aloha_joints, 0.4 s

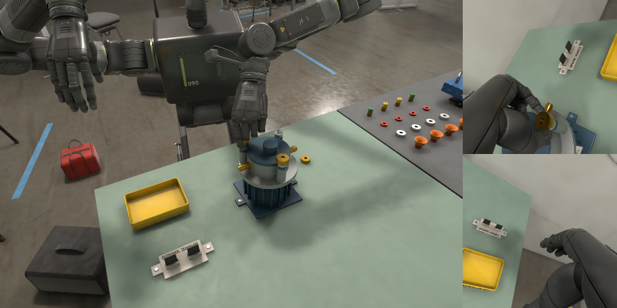R joints 135 58 -76 111 -86 102 -127, 435 -250 1130, 0 0 -100, 100 0 0, 96, tips 15 -12 123, 21 106 124, 4 106 125, -13 107 122, -28 104 102. L joints -41 146 69 116 87 -59 64, 480 53 978, 0 0 -100, -93 37 0, 12, tips 13 -28 124, 16 -66 125, 7 -44 66, -10 -40 58, -21 -40 53. Torso joints 174. Base. Camera 1037 -51 1417, -76 10 -65, 17 98 -5
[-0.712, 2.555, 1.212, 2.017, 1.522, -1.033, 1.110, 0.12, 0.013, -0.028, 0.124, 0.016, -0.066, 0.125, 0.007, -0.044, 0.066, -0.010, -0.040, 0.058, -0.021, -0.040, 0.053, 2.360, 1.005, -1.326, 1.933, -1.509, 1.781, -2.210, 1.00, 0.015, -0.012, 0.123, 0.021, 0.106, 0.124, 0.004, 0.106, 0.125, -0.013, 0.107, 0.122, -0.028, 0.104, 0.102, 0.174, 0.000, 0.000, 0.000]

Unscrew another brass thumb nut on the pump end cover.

[-0.713, 2.560, 1.219, 2.018, 1.512, -1.045, 1.128, 0.00, 0.017, -0.038, 0.122, 0.016, -0.058, 0.123, 0.007, -0.045, 0.063, -0.010, -0.041, 0.057, -0.021, -0.042, 0.052, 2.360, 1.006, -1.326, 1.933, -1.509, 1.781, -2.210, 1.00, 0.015, -0.012, 0.123, 0.021, 0.106, 0.124, 0.004, 0.106, 0.125, -0.013, 0.107, 0.122, -0.028, 0.104, 0.102, 0.174, 0.000, 0.000, 0.000]
